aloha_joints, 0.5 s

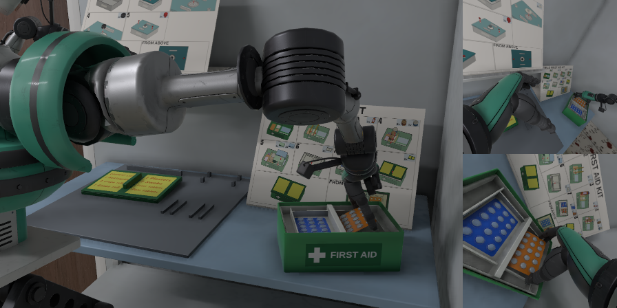R joints 11 101 -32 98 89 -21 -20, 472 -541 94, 14 -34 -93, 92 39 -1, 90, tips 15 -7 124, 24 98 125, 6 97 125, -10 43 56, -22 42 51. L joints 49 41 -19 127 75 -70 67, 439 34 386, -11 -83 -55, -98 17 -7, 96, tips 15 12 123, 21 -106 124, 4 -106 125, -13 -107 122, -28 -104 102. Torso joints 266. Base. Camera -470 -656 507, 87 39 -29, 41 -91 -1
[0.864, 0.713, -0.336, 2.216, 1.317, -1.221, 1.174, 1.00, 0.015, 0.012, 0.123, 0.021, -0.106, 0.124, 0.004, -0.106, 0.125, -0.013, -0.107, 0.122, -0.028, -0.104, 0.102, 0.193, 1.766, -0.556, 1.710, 1.547, -0.373, -0.355, 0.94, 0.015, -0.007, 0.124, 0.024, 0.098, 0.125, 0.006, 0.097, 0.125, -0.010, 0.043, 0.056, -0.022, 0.042, 0.051, 0.266, 0.000, 0.000, 0.000]

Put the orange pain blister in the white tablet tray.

[0.864, 0.713, -0.336, 2.216, 1.317, -1.221, 1.174, 1.00, 0.015, 0.012, 0.123, 0.021, -0.106, 0.124, 0.004, -0.106, 0.125, -0.013, -0.107, 0.122, -0.028, -0.104, 0.102, 0.193, 1.766, -0.556, 1.710, 1.547, -0.374, -0.354, 1.00, 0.015, -0.013, 0.123, 0.024, 0.104, 0.124, 0.006, 0.105, 0.125, -0.010, 0.042, 0.057, -0.022, 0.041, 0.052, 0.266, 0.000, 0.000, 0.000]
